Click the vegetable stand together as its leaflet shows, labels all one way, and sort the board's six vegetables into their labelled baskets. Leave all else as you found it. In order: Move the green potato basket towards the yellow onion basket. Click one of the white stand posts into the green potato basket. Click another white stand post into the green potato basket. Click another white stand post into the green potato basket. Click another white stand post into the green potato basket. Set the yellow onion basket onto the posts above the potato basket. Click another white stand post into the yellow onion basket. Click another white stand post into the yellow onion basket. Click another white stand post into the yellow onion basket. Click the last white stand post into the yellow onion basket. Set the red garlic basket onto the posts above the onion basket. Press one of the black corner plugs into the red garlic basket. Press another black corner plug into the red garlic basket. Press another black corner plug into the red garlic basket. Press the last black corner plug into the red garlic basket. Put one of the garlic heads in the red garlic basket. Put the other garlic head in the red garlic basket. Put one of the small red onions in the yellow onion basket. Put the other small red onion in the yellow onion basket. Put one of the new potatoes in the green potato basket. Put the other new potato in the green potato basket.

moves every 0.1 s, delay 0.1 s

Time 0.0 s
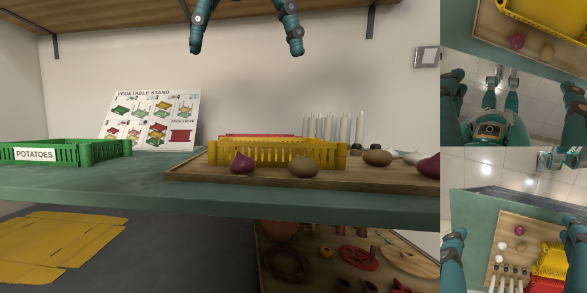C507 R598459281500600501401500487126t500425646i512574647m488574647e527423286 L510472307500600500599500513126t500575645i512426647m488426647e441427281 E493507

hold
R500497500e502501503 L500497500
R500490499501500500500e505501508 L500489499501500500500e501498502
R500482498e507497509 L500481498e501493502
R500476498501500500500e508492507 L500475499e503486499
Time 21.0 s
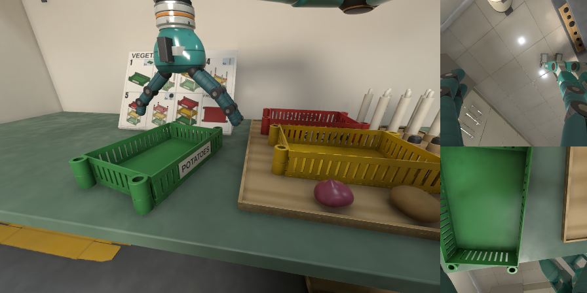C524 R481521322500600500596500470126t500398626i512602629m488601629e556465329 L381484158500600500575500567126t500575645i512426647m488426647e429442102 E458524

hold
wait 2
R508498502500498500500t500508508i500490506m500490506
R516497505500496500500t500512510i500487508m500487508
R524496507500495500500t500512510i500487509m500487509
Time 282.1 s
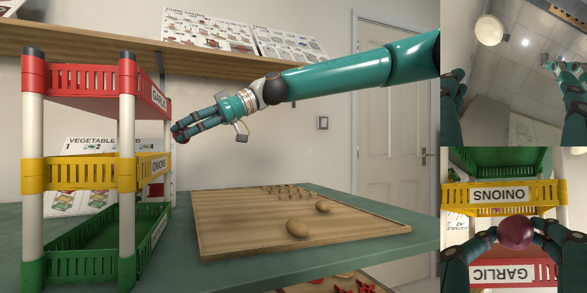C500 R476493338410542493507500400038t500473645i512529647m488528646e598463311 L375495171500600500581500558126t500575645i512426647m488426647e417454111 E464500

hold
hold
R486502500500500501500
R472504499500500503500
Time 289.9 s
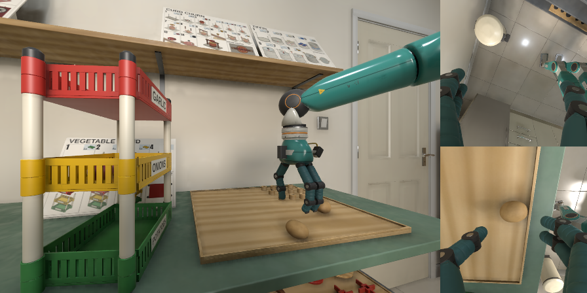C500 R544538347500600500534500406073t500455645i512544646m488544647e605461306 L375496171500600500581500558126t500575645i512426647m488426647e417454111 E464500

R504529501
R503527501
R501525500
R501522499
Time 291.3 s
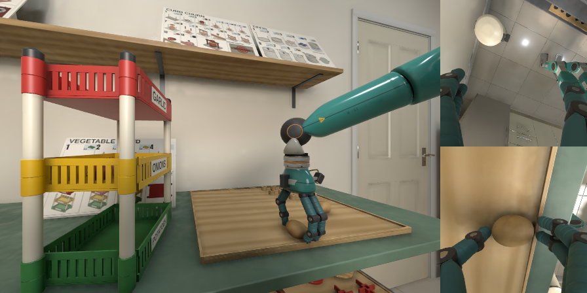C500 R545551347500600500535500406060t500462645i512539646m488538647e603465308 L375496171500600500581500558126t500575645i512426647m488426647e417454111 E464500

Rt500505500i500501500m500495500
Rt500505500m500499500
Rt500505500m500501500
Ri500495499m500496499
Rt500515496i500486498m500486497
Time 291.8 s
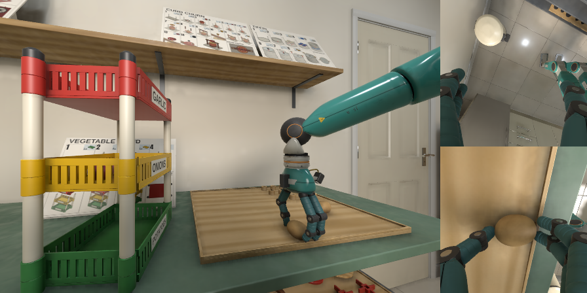C500 R545551348500600500535500406054t500467645i512540647m488537647e603465308 L375496171500600500581500558126t500575645i512426647m488426647e417454111 E464500

Rt500524492i500478496m500477495
R499499500t500527490i500479496m500475494
R491491501499501504500t500528490i500478495m500474494
R480483503498502509500t500528490
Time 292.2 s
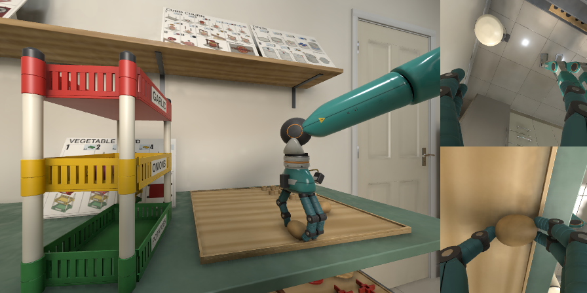C500 R543550348498600499535500406048t500469645i512534646m488534646e603465308 L375496171500600500581500558126t500575645i512426647m488426647e417454111 E464500

R466482504496504516500
R453487504494505522500e492501506
R448490505493506524500e491504507
R447489506493506525500e490507508
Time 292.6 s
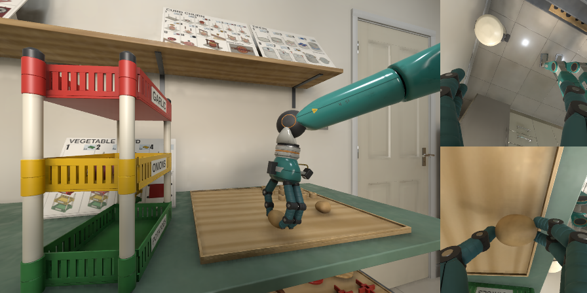C500 R524543349469595492528501404048t500469645i512534646m488534646e600465310 L375496171500600500581500558126t500575645i512426647m488426647e417454111 E464500

R447489505493506526500
R447490504494506526500
R447491504496506525500
R447490504497506525500
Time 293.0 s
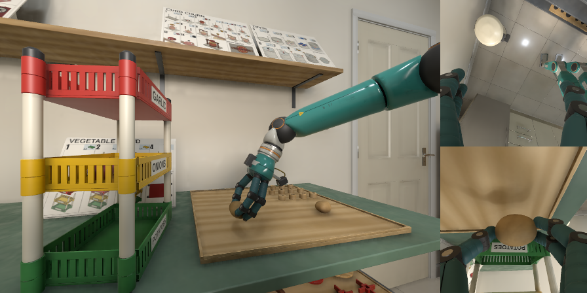C500 R503539351439579488520501402048t500469645i512534646m488534646e595471314 L375496171500600500581500558126t500575645i512426647m488426647e417454111 E464500

R448491504497506526500
R450492503497506525500
R459493503497505520500
R470495502498504514500
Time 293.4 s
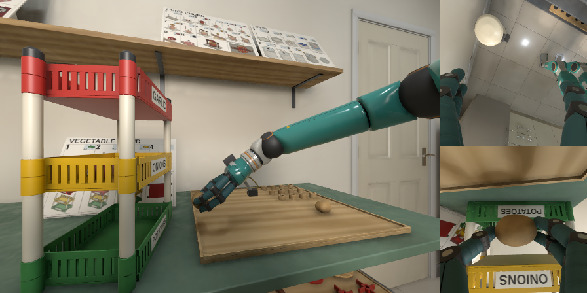C500 R479533353413549491510501401048t500469645i512534646m488534646e590483317 L375496171500600500581500558126t500575645i512426647m488426647e417454111 E464500

R484498501499502508500
hold
hold
R500500500
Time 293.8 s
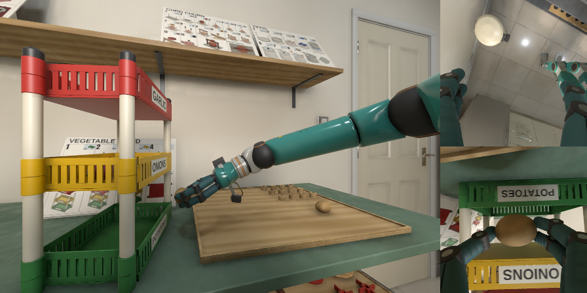C500 R475533353410543493508500400048t500469645i512534646m488534646e588487318 L375496171500600500581500558126t500575645i512426647m488426647e417454111 E464500

R497500500500501501500
R485501499
R473503498500501502500
R465503497500501503500
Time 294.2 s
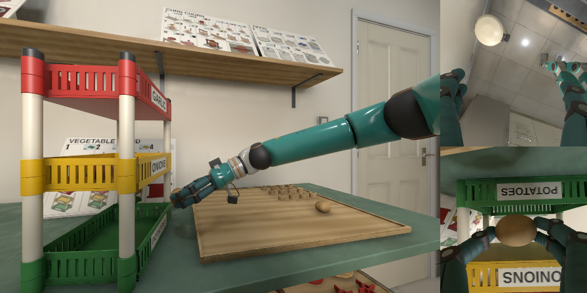C500 R469533353409541494507500400048t500469645i512534646m488534646e584489319 L375496171500600500581500558126t500575645i512426647m488426647e417454111 E464500

R465504497500501503500
R466505499500501503500
R469507499500501502500
R473511501
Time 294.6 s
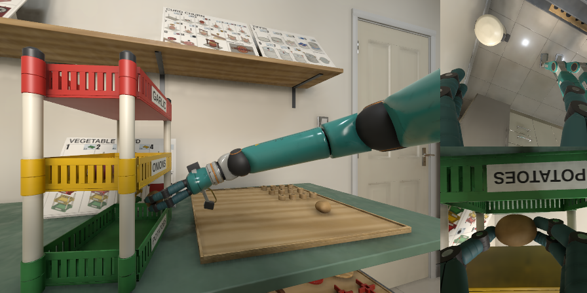C500 R453536352407537495506500400048t500469645i512534646m488534646e573494322 L375496171500600500581500558126t500575645i512426647m488426647e417454111 E464500

R477513502
R482513502500501496500
R486512502500501493500
R487511503501500492500
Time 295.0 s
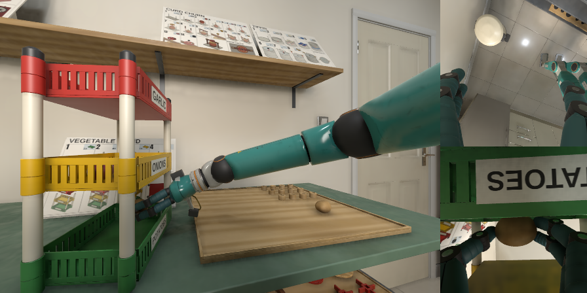C500 R445542353410543495505500400048t500469645i512534646m488534646e563495323 L375496171500600500581500558126t500575645i512426647m488426647e417454111 E464500

R489513503501500491500
R490511503500500491500
R491510503500500491500
R492509502501500493500
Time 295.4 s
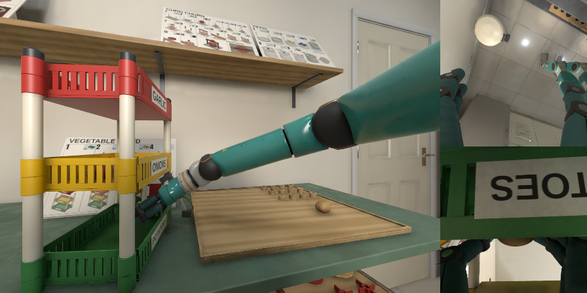C500 R440547354416554495506500400048t500469645i512534646m488534646e553491324 L375496171500600500581500558126t500575645i512426647m488426647e417454111 E464500

R493508501501500494500
R494509501500501494500
R494507500500501494500
R497505500
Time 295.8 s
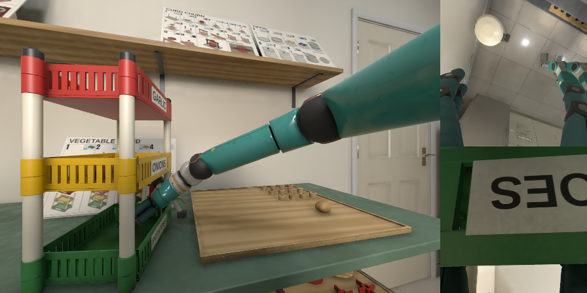C500 R438551354421561496505500400048t500469645i512534646m488534646e547488324 L375496171500600500581500558126t500575645i512426647m488426647e417454111 E464500

R499501500
hold
hold
Rt500522494i500483497m500480496
Rt500507498i500494499m500493499
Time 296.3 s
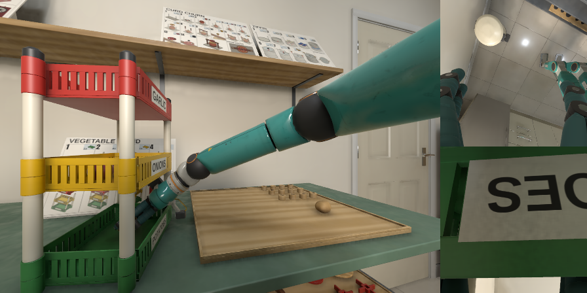C500 R438551354421561496505500400049t500469645i512535646m488534646e546488323 L375496171500600500581500558126t500575645i512426647m488426647e417454111 E464500

Rt500499500i500501500m500501500
Rt500498500i500502500m500502500
Rt500498500i500503500m500503500
Rt500497500i500504500m500504500
Rt500492500i500505500m500505500
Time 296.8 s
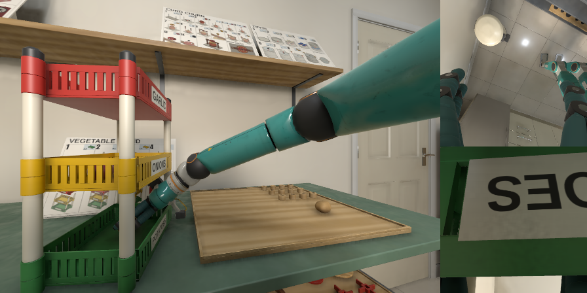C500 R438551354421561496505500400056t500465645i512538646m488538646e546488323 L375496171500600500581500558126t500575645i512426647m488426647e417454111 E464500

Rt500493500i500503500m500502500
Ri500501500m500501500
hold
hold
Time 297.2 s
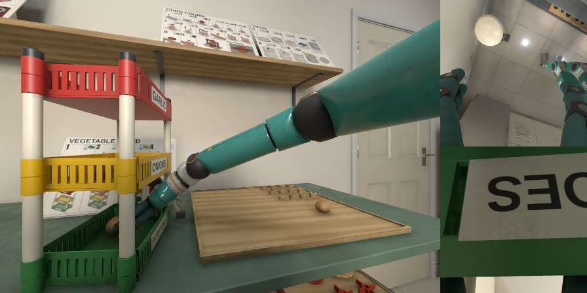C500 R438551354421561496505500400064t500459645i512540646m488540646e546488323 L375496171500600500581500558126t500575645i512426647m488426647e417454111 E464500

hold
hold
hold
R501499500
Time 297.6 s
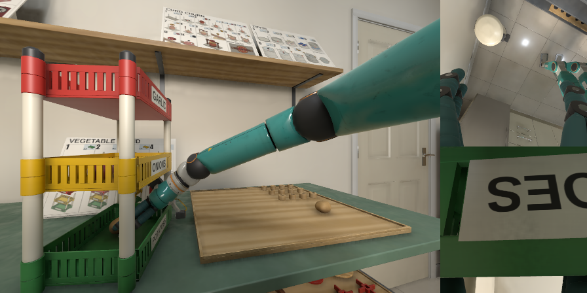C500 R438551354421561496505500400064t500459645i512540646m488540646e546488323 L375496171500600500581500558126t500575645i512426647m488426647e417454111 E464500

R504495500500499503500
R508490500500499506500
R510488498500499509500
R512486497499500511500
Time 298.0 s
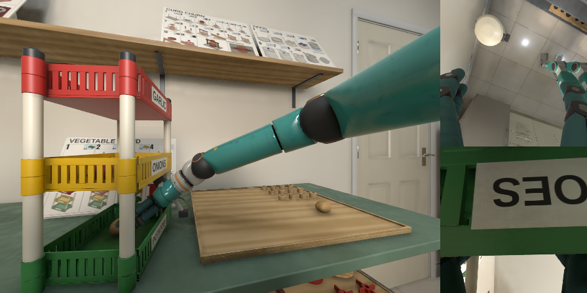C500 R441546354415553495506500400064t500459645i512540646m488540646e553490324 L375496171500600500581500558126t500575645i512426647m488426647e417454111 E464500

R514485496499500512500
R517482496500500512500
R521481496500500510500
R526481497499499507500
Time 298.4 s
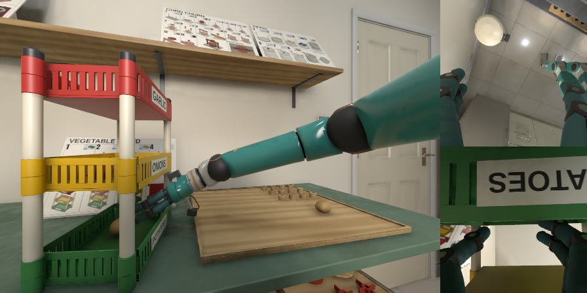C500 R450538352408539495505501400064t500459645i512540646m488540646e567494323 L375496171500600500581500558126t500575645i512426647m488426647e417454111 E464500

R532484498499499503500
R538488500500500499500
R544491501500500497500
R548494502500499496500
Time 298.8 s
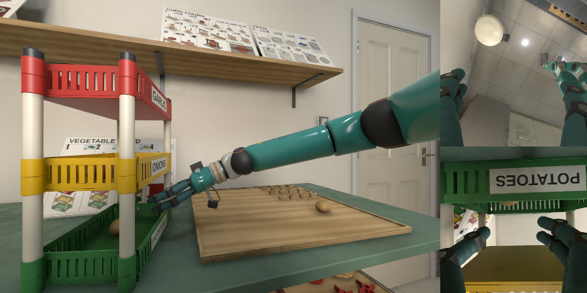C500 R467533353409541495505500400064t500459645i512540646m488540646e582489320 L375496171500600500581500558126t500575645i512426647m488426647e417454111 E464500

R551496507501497493500
R554497512502495488500
R557499516502493484500
R560499519503492482500
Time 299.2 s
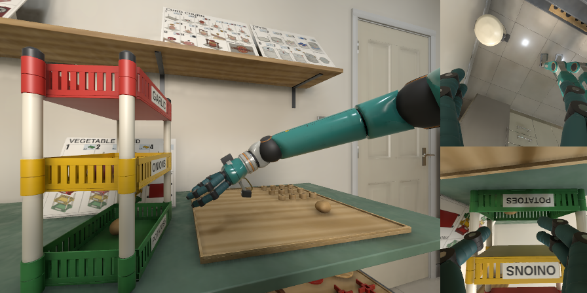C500 R492533358419557490514502401064t500459645i512540646m488540646e593480316 L375496171500600500581500558126t500575645i512426647m488426647e417454111 E464500

R562499520503491481500
R562499520503491481500e503482497
R562500519503491481500
R561500519504491481500
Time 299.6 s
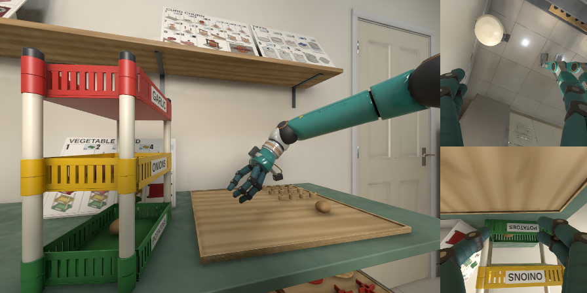C500 R516533365436575485526502403064t500459645i512540646m488540646e596473314 L375496171500600500581500558126t500575645i512426647m488426647e417454111 E464500

R561500519505491481500
R562500519506491481500
R562500519507491481500
R561500519508491482500
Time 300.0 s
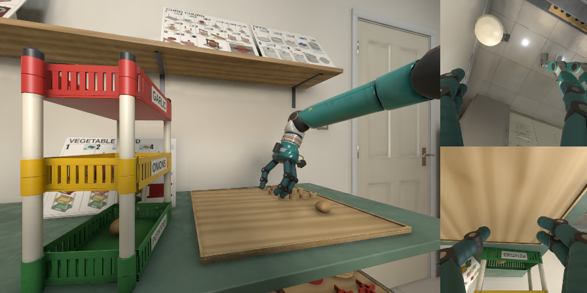C500 R546533374464592486540502409064t500459645i512540646m488540646e596470313 L375496171500600500581500558126t500575645i512426647m488426647e417454111 E464500

R560500519509491482500
R560500518508491482500
R558500517508491483500
R553500516508492485500
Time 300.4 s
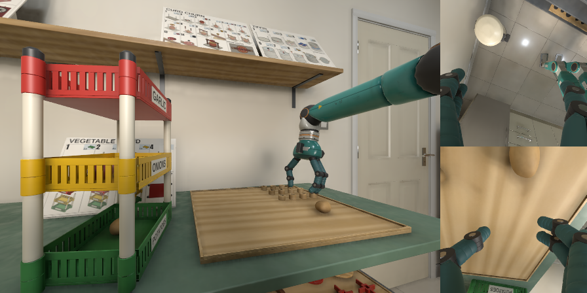C500 R570533381486599494551502414064t500459645i512540646m488540646e597469312 L375496171500600500581500558126t500575645i512426647m488426647e417454111 E464500

R542501513506494488500
R529501509504496491500
R515500504502498495500
R505500501501499498500
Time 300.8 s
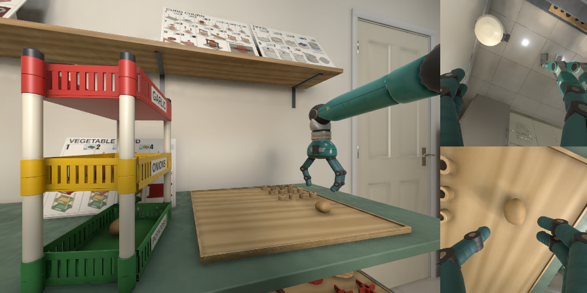C500 R584534385499600500557500418064t500459645i512540646m488540646e598469312 L375496171500600500581500558126t500575645i512426647m488426647e417454111 E464500

hold
hold
R500513500500498500500
R500525500500496500500t500505500i500496500m500496500e498506503
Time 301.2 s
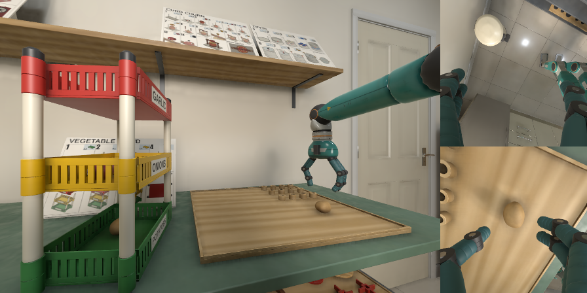C500 R584536385500600500558500419064t500459645i512540646m488540646e599469312 L375496171500600500581500558126t500575645i512426647m488426647e417454111 E464500

R500530500500496500500t500502500i500498500m500498500e497506503
R499527500t500507500i500495500m500495500e498508503
R499525500t500500501i500500501m500500501
R500522500m500501500
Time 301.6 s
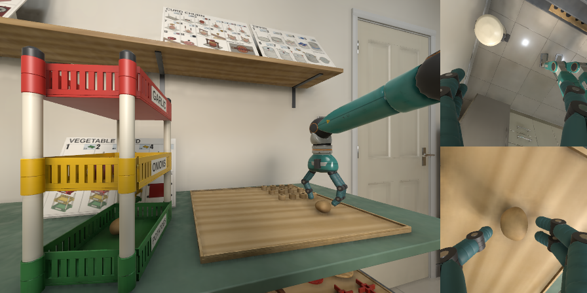C500 R583548385500600500561500421056t500464645i512537646m488537647e597473313 L375496171500600500581500558126t500575645i512426647m488426647e417454111 E464500

R501513500i500501500
hold
Rt500499500
hold
Rt500505500i500496500m500496500
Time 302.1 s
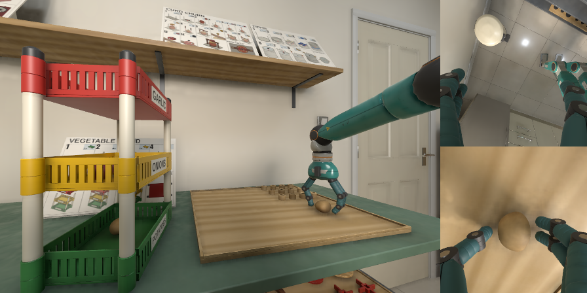C500 R584551385500600500561500421060t500461646i512538646m488538647e597474313 L375495171500600500581500558126t500575645i512426647m488426647e417454111 E464500

Ri500495500m500495500
Rt500505500m500495500
Rt500506500i500495500m500495500
Rt500506500i500495500m500495500
Rt500506500i500495500m500495500
